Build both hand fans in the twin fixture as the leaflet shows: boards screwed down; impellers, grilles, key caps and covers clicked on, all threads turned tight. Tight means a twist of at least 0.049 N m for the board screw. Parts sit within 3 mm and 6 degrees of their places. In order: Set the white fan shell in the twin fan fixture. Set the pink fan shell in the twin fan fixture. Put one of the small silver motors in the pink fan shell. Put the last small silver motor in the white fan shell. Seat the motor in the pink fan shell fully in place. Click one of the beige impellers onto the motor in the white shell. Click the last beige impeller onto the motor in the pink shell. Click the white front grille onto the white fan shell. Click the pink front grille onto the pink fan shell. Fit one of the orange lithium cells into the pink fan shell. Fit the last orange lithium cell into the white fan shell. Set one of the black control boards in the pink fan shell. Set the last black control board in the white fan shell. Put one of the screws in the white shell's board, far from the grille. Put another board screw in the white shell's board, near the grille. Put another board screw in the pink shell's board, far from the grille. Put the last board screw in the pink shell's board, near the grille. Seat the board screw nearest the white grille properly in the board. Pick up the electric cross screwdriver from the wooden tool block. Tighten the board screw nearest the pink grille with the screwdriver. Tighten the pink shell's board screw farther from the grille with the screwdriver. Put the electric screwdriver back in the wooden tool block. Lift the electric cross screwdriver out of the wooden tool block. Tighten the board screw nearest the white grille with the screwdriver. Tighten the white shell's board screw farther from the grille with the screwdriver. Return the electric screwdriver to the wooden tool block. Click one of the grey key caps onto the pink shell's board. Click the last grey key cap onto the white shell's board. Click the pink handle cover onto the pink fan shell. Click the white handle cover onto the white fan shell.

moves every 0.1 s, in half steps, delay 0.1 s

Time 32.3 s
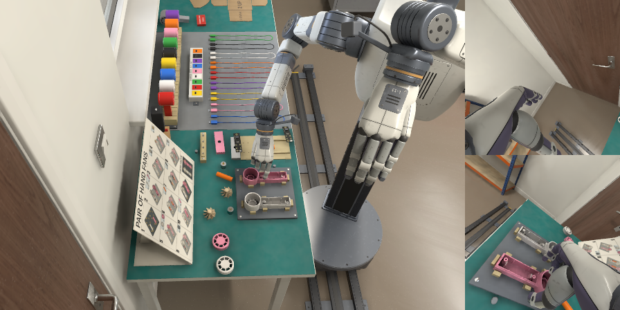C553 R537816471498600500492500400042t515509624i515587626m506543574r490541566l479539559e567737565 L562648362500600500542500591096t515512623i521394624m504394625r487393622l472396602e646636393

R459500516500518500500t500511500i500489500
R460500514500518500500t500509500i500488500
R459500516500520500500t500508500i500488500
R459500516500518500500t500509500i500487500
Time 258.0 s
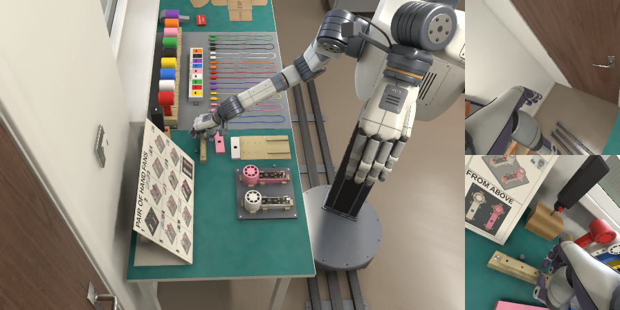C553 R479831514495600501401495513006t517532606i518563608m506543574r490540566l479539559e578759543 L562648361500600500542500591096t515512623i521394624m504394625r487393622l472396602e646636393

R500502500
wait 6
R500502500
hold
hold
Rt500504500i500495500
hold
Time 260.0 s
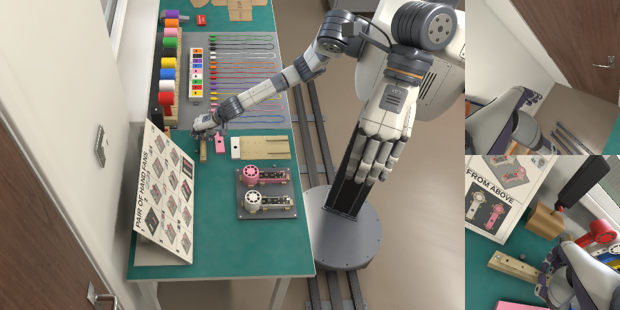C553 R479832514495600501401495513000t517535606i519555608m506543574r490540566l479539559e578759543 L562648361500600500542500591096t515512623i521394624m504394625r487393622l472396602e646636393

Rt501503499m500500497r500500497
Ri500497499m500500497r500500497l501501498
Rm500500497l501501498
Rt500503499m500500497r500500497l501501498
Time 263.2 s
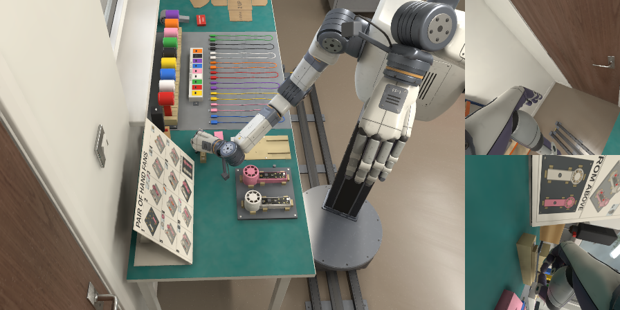C553 R479828513494551586400494497000t517536606i519553608m506544565r490542557l479541552e563767521 L562648361500600500542500591096t515512623i521394624m504394625r487393622l472396602e646636393

R501504498
hold
hold
hold
R498500499
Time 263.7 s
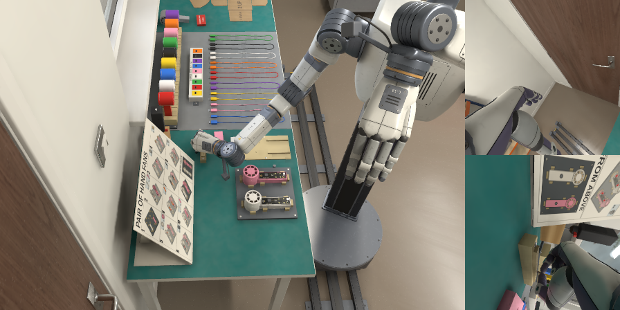C553 R479828513494551586400494497000t517536606i519553608m506544565r490542557l479541552e563767521 L562648361500600500542500591096t515512623i521394624m504394625r487393622l472396602e646636393

hold
hold
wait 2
R499500502
hold
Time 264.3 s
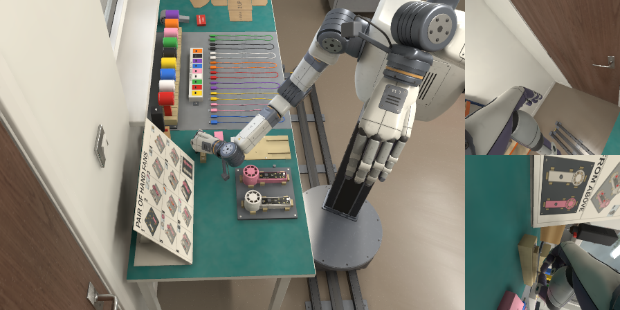C553 R479828513494551586400494497000t517536606i519553608m506544565r490542557l479541552e563767520 L562648361500600500542500591096t515512623i521394624m504394625r487393622l472396602e646636393

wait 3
R500502500
hold
hold
Rt501504498
hold
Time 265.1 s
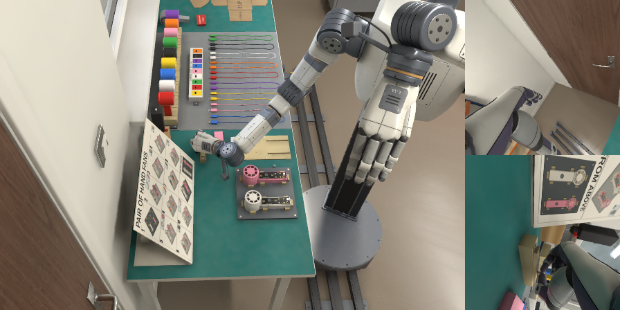C553 R479828513494551586400494497000t517536606i519553608m506544565r490542557l479541552e563767520 L562648361500600500542500591096t515512623i521394624m504394625r487393622l472396602e646636393

hold
R500502500
hold
hold
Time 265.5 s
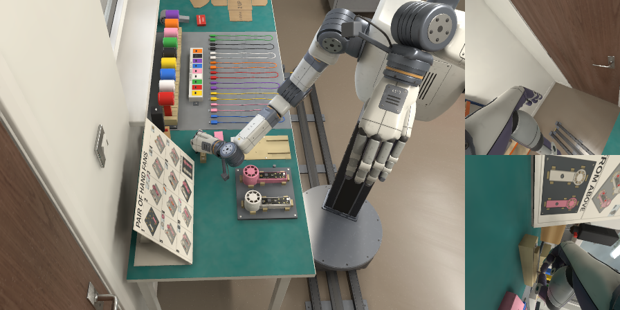C553 R479828513494551586400494497000t517536606i519553608m506544565r490542557l479541552e563767520 L562648361500600500542500591096t515512623i521394624m504394625r487393622l472396602e646636393

hold
R500502500
hold
hold
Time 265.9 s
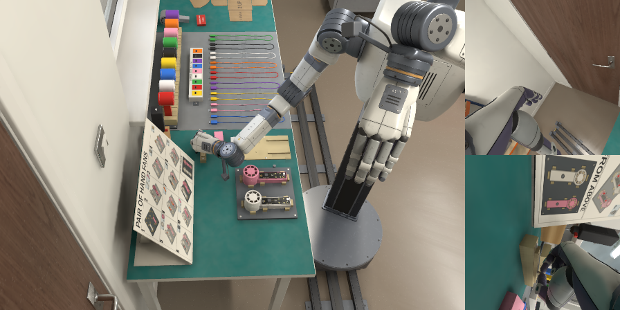C553 R479829513494551586400494497000t517536606i519553608m506544565r490542557l479541552e563767520 L562648361500600500542500591096t515512623i521394624m504394625r487393622l472396602e646636393

R500502500
hold
hold
hold
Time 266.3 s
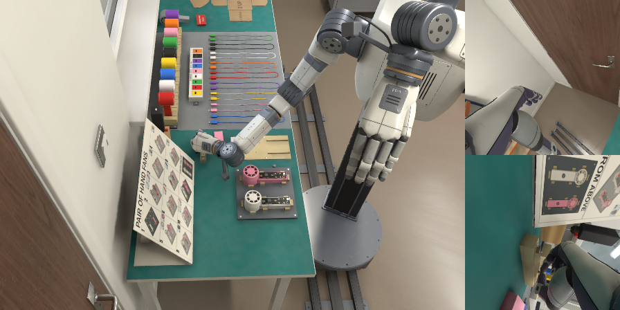C553 R479829513494551586400494497000t517537606i519553608m506544565r490542557l479541552e563767520 L562648361500600500542500591096t515512623i521394624m504394625r487393622l472396602e646636393

hold
R500500500
hold
hold
hold
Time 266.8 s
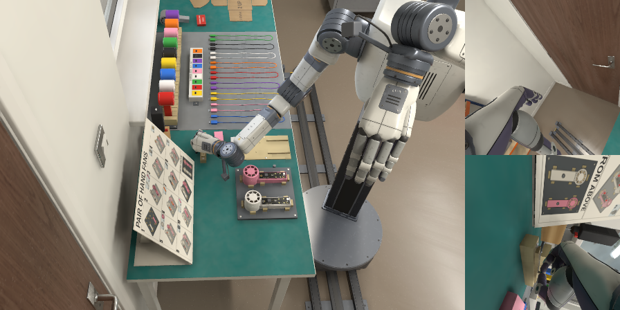C553 R479829513494551586400494497000t517537606i519553608m506544565r490542557l479541552e563767520 L562648361500600500542500591096t515512623i521394624m504394625r487393622l472396602e646636393

R500500503
hold
hold
hold
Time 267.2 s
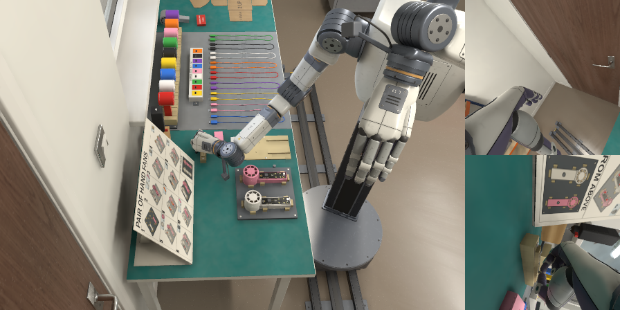C553 R479829513494551586400494497000t518537606i519553608m506544565r490542557l479541552e563767521 L562648361500600500542500591096t515512623i521394624m504394625r487393622l472396602e646636393

R500502500
hold
hold
hold
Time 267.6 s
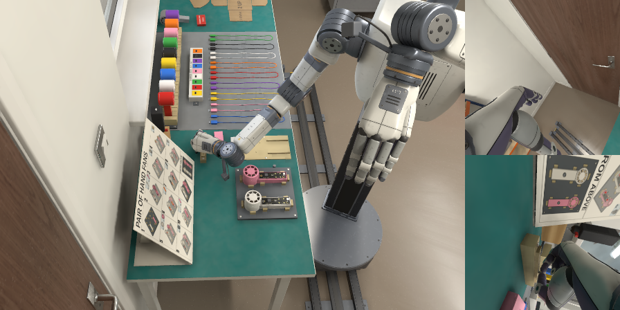C553 R479829513494551586400494497000t518537606i519553608m506544565r490542557l479541552e563767520 L562648361500600500542500591096t515512623i521394624m504394625r487393622l472396602e646636393

Rt500502499i500499500
Rt499500500i500499500
Rt500498500i500502500
Rt500495500i499505499
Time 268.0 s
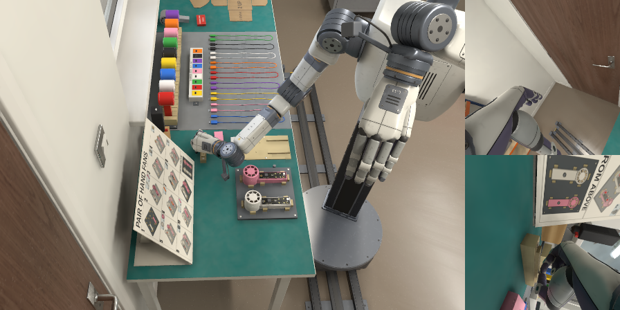C553 R479829513494551586400494497000t517536606i519553608m506544565r490542557l479541552e563767520 L562648361500600500542500591096t515512623i521394624m504394625r487393622l472396602e646636393

Ri499505500
Rt500498500i499506500m500499503r500498502l500499502
Rt500500501m500498504r500498504l500499504
Rm500499507r500497504l500499503
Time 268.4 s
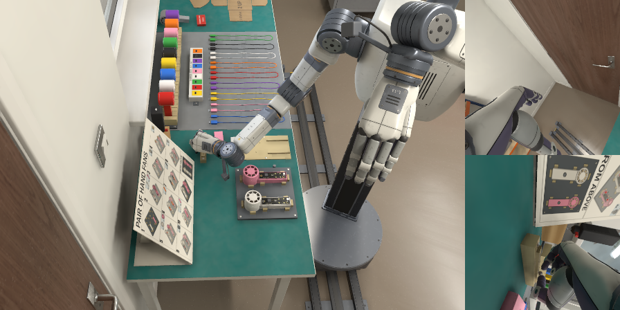C553 R479829513494551586400494497004t517532606i518560608m506544566r490541558l479541553e563767520 L562648361500600500542500591096t515512623i521394624m504394625r487393622l472396602e646636393

Rm500500506r500499506
Rm500502504l500500502
R500498500m500500502
R500494500m500500502
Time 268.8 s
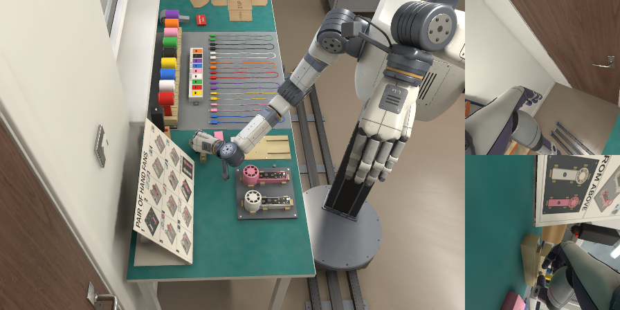C553 R479829513494551586400494497005t517533606i518561608m506544572r490540565l478540556e563767520 L562648361500600500542500591096t515512623i521394624m504394625r487393622l472396602e646636393

R500494500m500500502r500500501l500500502
hold
hold
hold
R500484500l501499501
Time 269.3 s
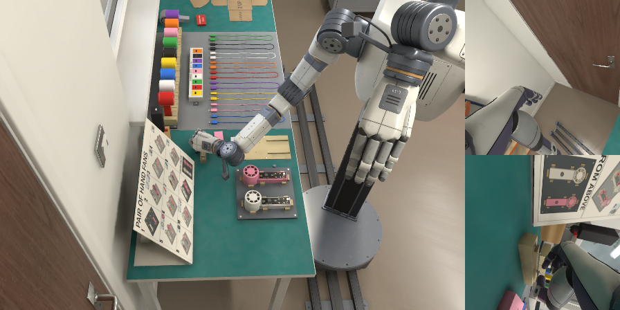C553 R479828513494551586400494497005t517533607i518561608m506543574r490540566l478540559e563767521 L562648361500600500542500591096t515512623i521394624m504394625r487393622l472396602e646636393

R500468500
R500462500
R500466500
R500478500
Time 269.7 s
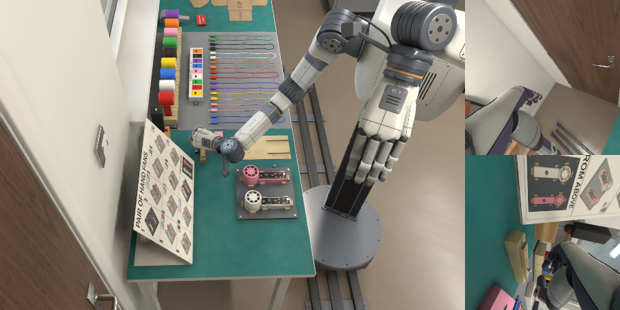C553 R479823513494551586400494497005t517533607i518561608m506543574r490540566l479539559e564766523 L562648361500600500542500591096t515512623i521394624m504394625r487393622l472396602e646636393

hold
hold
hold
Rt500499501i499501502
Rt501492509i498510511
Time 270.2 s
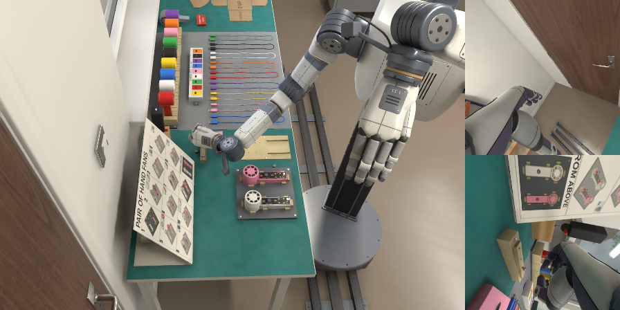C553 R479821513494551586400494497005t517533607i518561608m506543574r490540566l479539559e565766524 L562648361500600500542500591096t515512623i521394624m504394625r487393622l472396602e646636393

Rt501476517i497526517
Rt501466516i497536513
Rt498465508i500531505
Ri501518500
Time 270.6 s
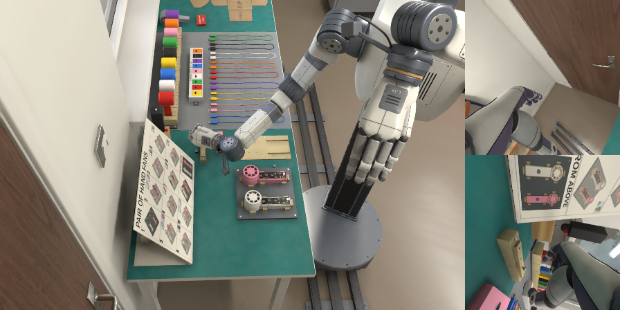C553 R479821513494551586400494497048t518505624i514593625m506544574r490540566l479539559e565766524 L562648361500600500542500591096t515512623i521394624m504394625r487393622l472396602e646636393

Rt497488498i501508499
hold
hold
R500498500490498500500t500515501i500489501
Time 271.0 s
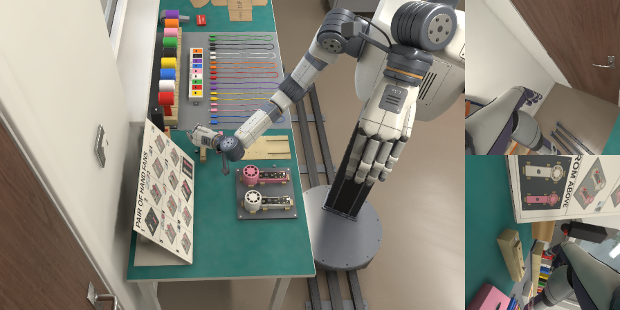C553 R479821513494551586400494497071t515488623i515605624m506544574r490540566l479539559e565766524 L562648361500600500542500591096t515512623i521394624m504394625r487393622l472396602e646636393

R500496500478498498500
R502494501470500496500t500514501i500486501e513492529
R501494498467500496500t500511500i500487500
R500494500466500498500t500512500i500487500
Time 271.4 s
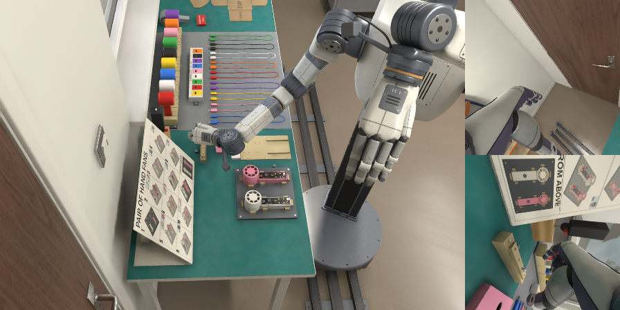C553 R479820513495563577400495497049t516504625i515591625m506544574r490540566l479539559e567765527 L562648361500600500542500591096t515512623i521394624m504394625r487393622l472396602e646636393

R500494500464500497500t500512500i500488500
R500494500464498497500t500511500i500488500
R500494500466498498500t500509500i500488500
R503494500466498498500t500508500i500488500
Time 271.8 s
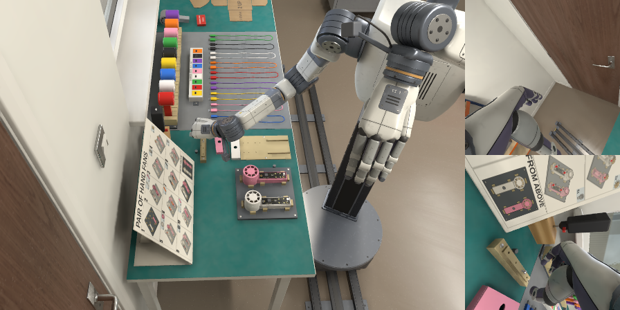C553 R479820512496580560400497497027t515517625i515575625m506544574r490540566l479539559e570764533 L562648361500600500542500591096t515512623i521394624m504394625r487393622l472396602e646636393

R502494501464500497500t500509500i500489500
R502494501464500497500t500510500i500495500
R500496500466500498500t500504500i500496500
R500496500466498498500t500505500
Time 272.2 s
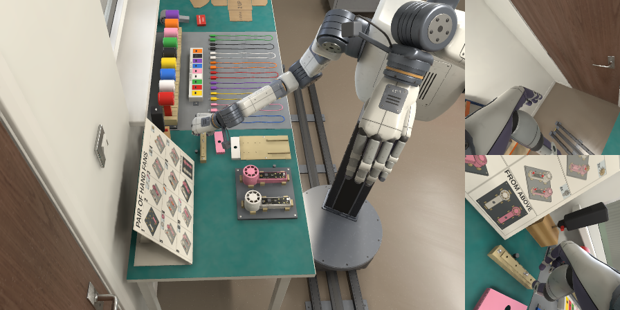C553 R480819511497592539400498498011t515528625i516564626m506544574r490540566l479539559e574762538 L562648361500600500542500591096t515512623i521394624m504394625r487393622l472396602e646636393

R499496502466498498500t500507498i501491498m500500499r500501499
R500496503464498497500t500503500i500499500m499500500r500501500
R502496501466500498500m499500500
R499496502468500498500m500500501
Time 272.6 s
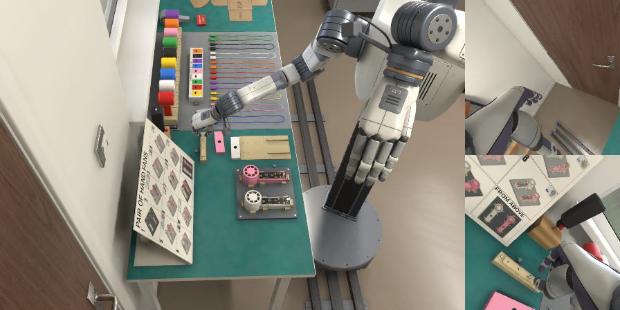C553 R480819510499599515400500497004t515533624i516560625m506544574r490540566l479539559e576759543 L562648361500600500542500591096t515512623i521394624m504394625r487393622l472396602e646636393

R499498502473500498500e501480527
hold
R502500501494500501500
hold
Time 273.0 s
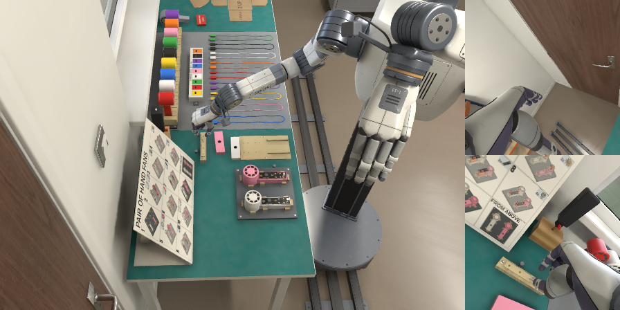C553 R480818510500600501400500497006t515531625i516562626m506544575r490541566l479539559e577755548 L562648362500600500542500591096t515512623i521394624m504394625r487393622l472396602e646636393

hold
hold
R505512507
R511524514
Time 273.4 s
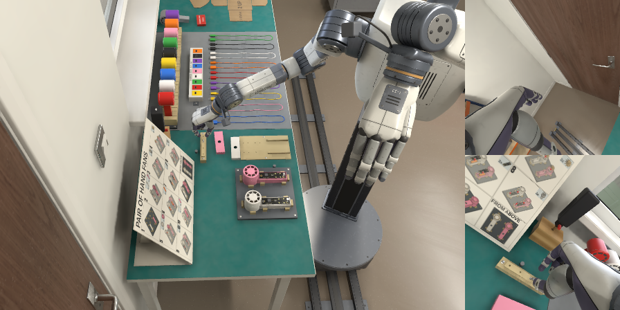C553 R480818510500600500400500497006t515531625i516562626m506544575r490541566l479539559e577755548 L562648361500600500542500591096t515512623i521394624m504394625r487393622l472396602e646636393

R516534521
R516534521
R510528513
R506522505
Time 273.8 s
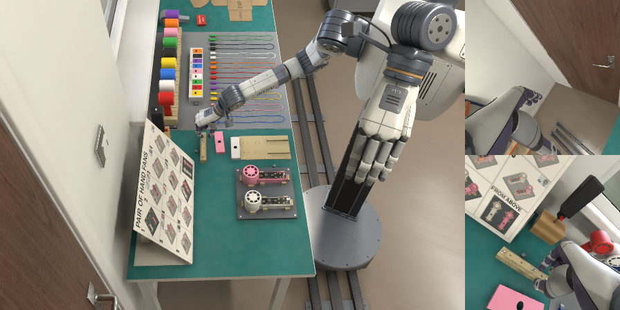C553 R483825514500600500400500497006t515531625i516562626m506544575r490541566l479539559e580755548 L562648361500600500542500591096t515512623i521394624m504394625r487393622l472396602e646636393

hold
R501504496
R499498494
R501498493
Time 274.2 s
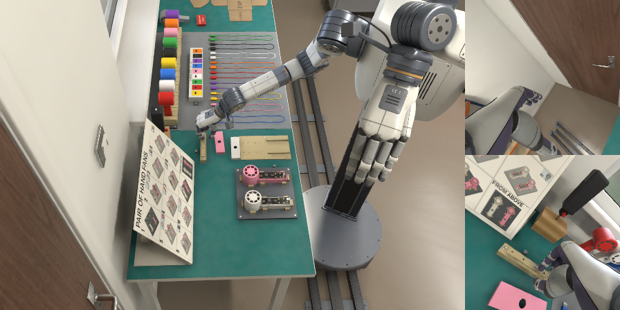C553 R483827514500600500400500497006t515531625i516562626m506544575r490541566l479539559e581756548 L561648361500600500542500591096t515512623i521394624m504394625r487393622l472396602e646636393

R501496496
R501496496
R501496496
R501496496
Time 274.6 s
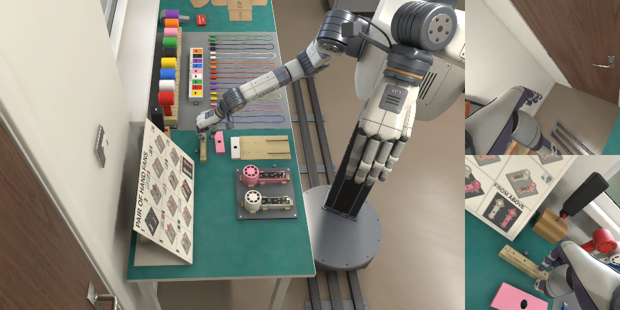C553 R483826513500600500400500497007t515531625i516562626m506544575r490541566l479539559e581756547 L562648361500600500542500591096t515512623i521394624m504394625r487393622l472396602e646636393

R502496494e495496506
R502498494e491494511
R501500493e494496508
R499500494e497500500
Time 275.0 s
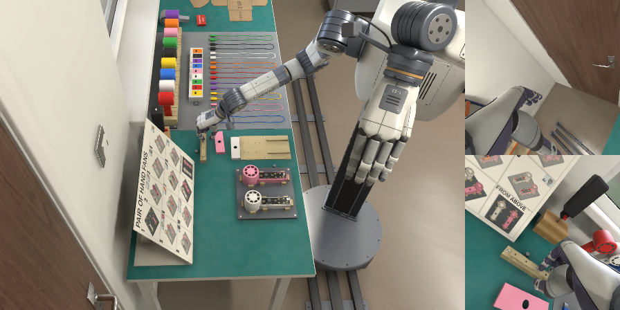C553 R484825512500600501400500497007t515531625i516562626m506544575r490541566l479539559e580755548 L562648361500600500542500591096t515512623i521394624m504394625r487393622l472396602e646636393

R501498493e500500497
R501496496e501500498
R497488497e496498502
R491480498e491496505
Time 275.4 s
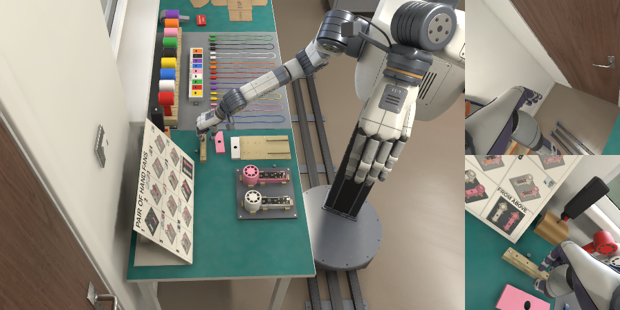C553 R484825511500600500400500497007t515531625i516562626m506544575r490541566l479539559e580755548 L562648361500600500542500591096t515512623i521394624m504394625r487393622l472396602e646636393

R483472496e484494507
R480470496e482496506
R483478499e486496504
Re493498502
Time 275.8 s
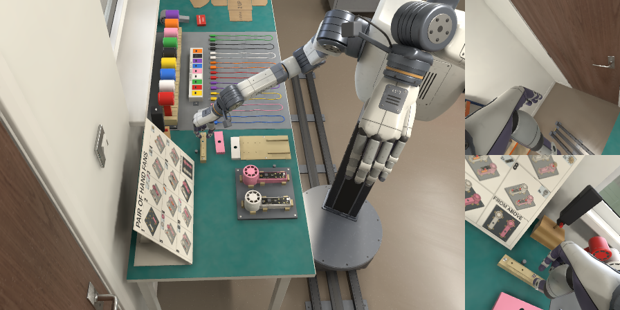C553 R481819510500600500400500497007t515531625i516562626m506544575r490541566l479539559e577754549 L562648361500600500542500591096t515512623i521394624m504394625r487393622l472396602e646636393

Rm500500499
hold
hold
R502514507
R504526514
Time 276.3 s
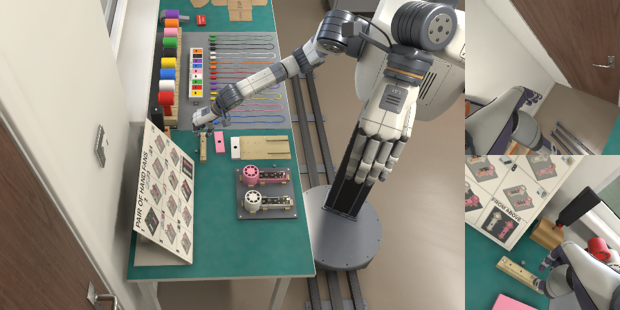C553 R480819510500600500400500497007t515532625i516562626m506544574r490541566l479539559e577754550 L562648361500600500542500591096t515512623i521394624m504394625r487393622l472396602e646636393

R505532517
R503528513
R503520505
R503512500
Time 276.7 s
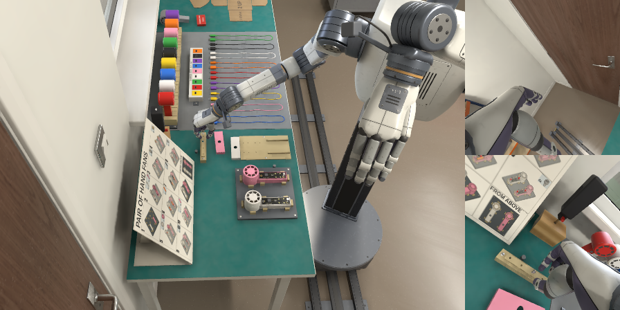C553 R481825513500600500400500497006t515532625i516562626m506544574r490541566l479539559e577754549 L562648361500600500542500591096t515512623i521394624m504394625r487393622l472396602e646636393

R504504495
R504502495
R504498495
R505496497
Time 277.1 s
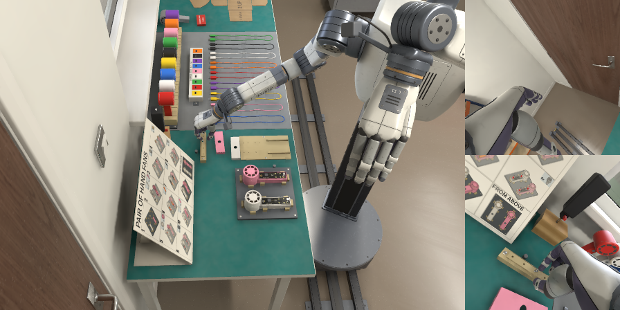C553 R482826512500600500400500497006t515532625i516562626m506544574r490541566l479539559e578755548 L562648361500600500542500591096t515512623i521394624m504394625r487393622l472396602e646636393

R501488496
R497478495
R489468491
R488464490
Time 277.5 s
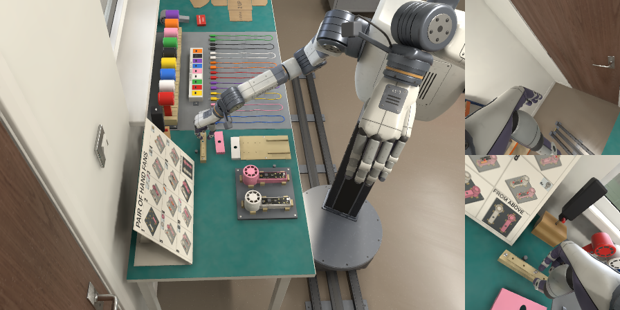C553 R482823511500600500400500497006t515532625i516562626m506544574r490541566l479539559e578755549 L562648361500600500542500591096t515512623i521394624m504394625r487393622l472396602e646636393

R491476492
hold
hold
R502512507
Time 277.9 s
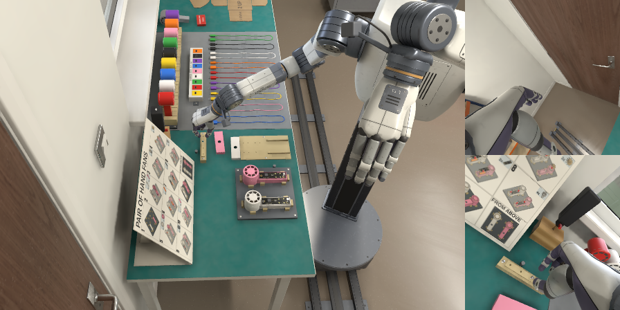C553 R480819510500600501400500497006t515532625i516562626m506544574r490541566l479539559e577754549 L562648361500600500542500591096t515512623i521394624m504394625r487393622l472396602e646636393

R504526514
R506534515
R506530512
R503520505
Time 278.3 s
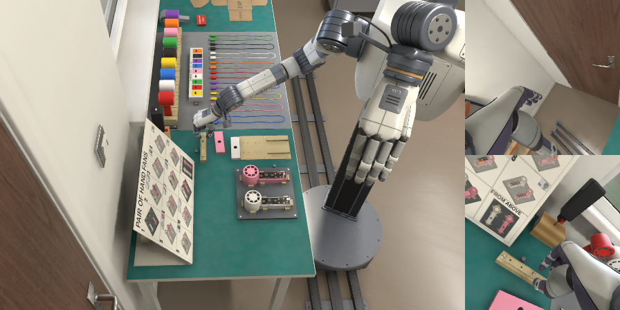C553 R481824512500600500400500497006t515532625i516562626m506544574r490541566l479539559e577755549 L562648361500600500542500591096t515512623i521394624m504394625r487393622l472396602e646636393

R504512501
R504506495
R505502497
R504500495
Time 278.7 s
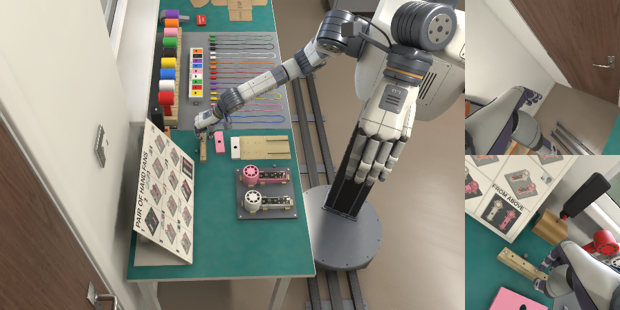C553 R482826512500600500400500497006t515532625i516562626m506544574r490541566l479539559e578755548 L562648361500600500542500591096t515512623i521394624m504394625r487393622l472396602e646636393

R505500497
R503500497
hold
hold
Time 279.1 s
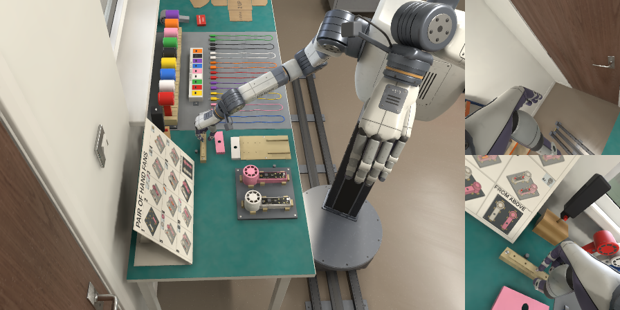C553 R482826512500600500400500497007t515532625i516562626m506544574r490541566l479539559e579756548 L562648361500600500542500591096t515512623i521394624m504394625r487393622l472396602e646636393

R496500505
R492500509
R492502509
R497506503
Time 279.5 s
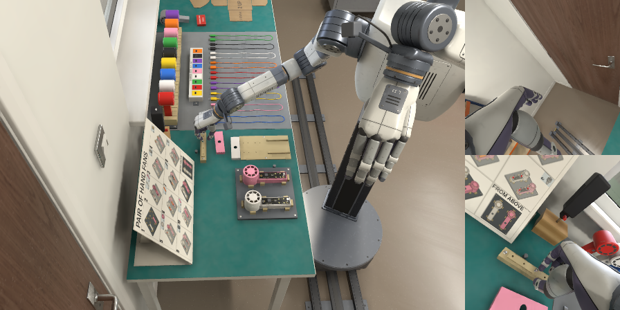C553 R482826513500600500400500497006t515532625i516562626m506544574r490541566l479539559e578755548 L562648361500600500542500591096t515512623i521394624m504394625r487393622l472396602e646636393

hold
R504502495
R504500495
R505500494
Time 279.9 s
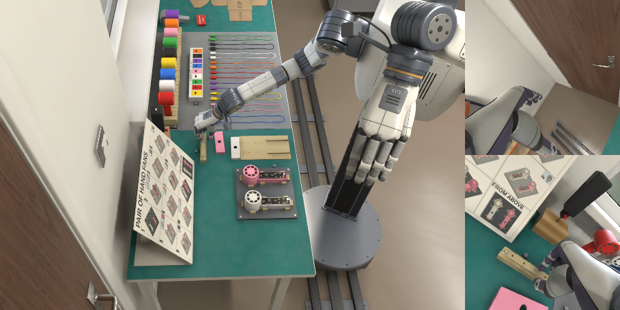C553 R482827512500600500400500497006t515532625i516562626m506544574r490541566l479539559e578755548 L562648361500600500542500591096t515512623i521394624m504394625r487393622l472396602e646636393

hold
hold
hold
R499496502
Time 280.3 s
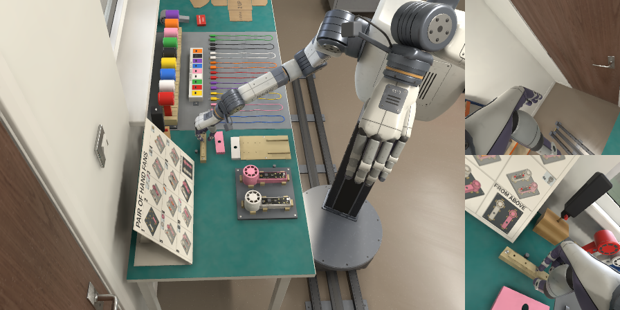C553 R482827512500600500400500497006t515532625i516562626m506544574r490541566l479539559e579756548 L562648361500600500542500591096t515512623i521394624m504394625r487393622l472396602e646636393

R499490502
R497484500504500501500
R497482497509500502500
R497488495513498503500
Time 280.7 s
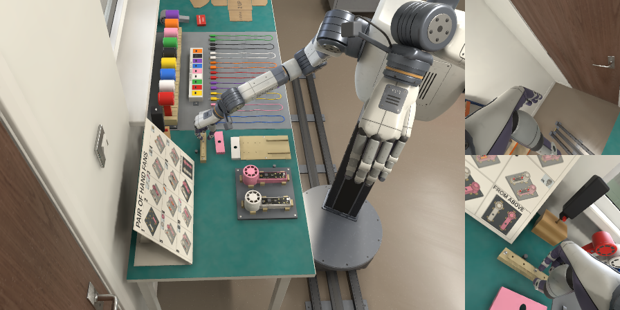C553 R482825512499600502400499497006t515532625i516562626m506544574r490541566l479539559e579755548 L562648361500600500542500591096t515512623i521394624m504394625r487393622l472396602e646636393

R498494493516498503500
R498498493519500502500
R496498492520500504500
R496498492520500504500
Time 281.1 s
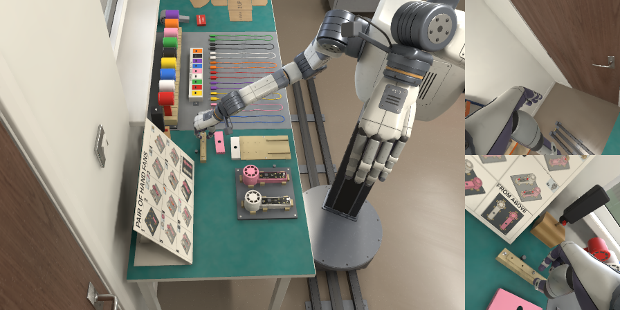C553 R481823511497599513400498496006t515532625i516562626m506544574r490541566l479539559e578757545 L562648361500600500542500591096t515512623i521394624m504394625r487393622l472396602e646636393

R496498492519500502500
R498498493519500502500
R498498493517498504500
R498498493517498504500
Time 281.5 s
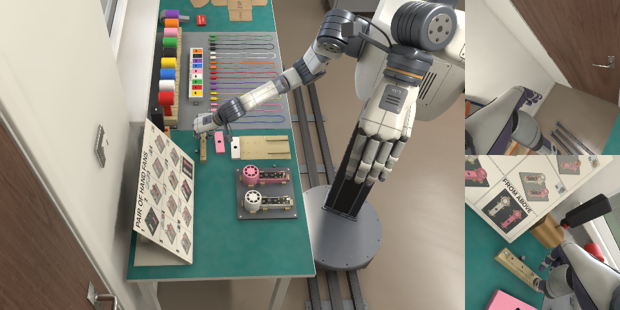C553 R481823510495596526400496496006t515532625i516562626m506544574r490541566l479539559e578760541 L562648361500600500542500591096t515512623i521394624m504394625r487393622l472396602e646636393

R498496493515500504500
hold
hold
hold
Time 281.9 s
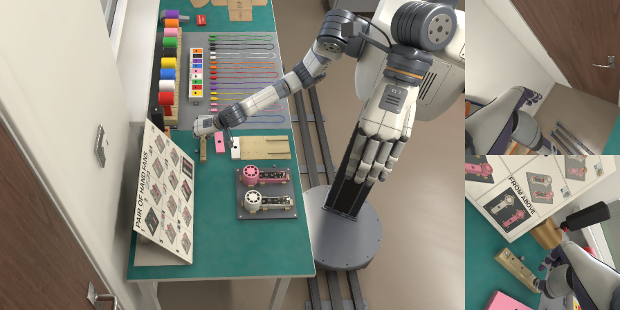C553 R480822509493594534400494495006t515532625i516562626m506544574r490541566l479539559e577762538 L562648361500600500542500591096t515512623i521394624m504394625r487393622l472396602e646636393

hold
R499514502
R499528502501498498500
R497532500
R498522499
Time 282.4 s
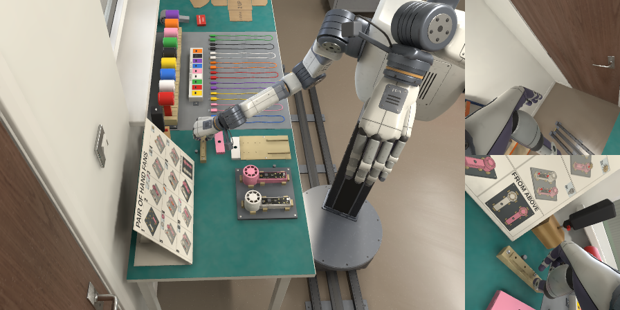C553 R480826510493594534400495494006t515532625i516562626m506544574r490541566l479539559e577762537 L562648361500600500542500591096t515512623i521394624m504394625r487393622l472396602e646636393

R500512500
hold
hold
hold
hold
